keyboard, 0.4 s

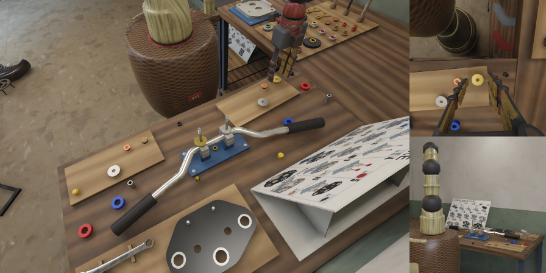R 230 523 633, -1 100 0, 88 0 48, 50. Camera 1422, -6 82 57, 100 7 0

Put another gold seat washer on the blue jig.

> f10
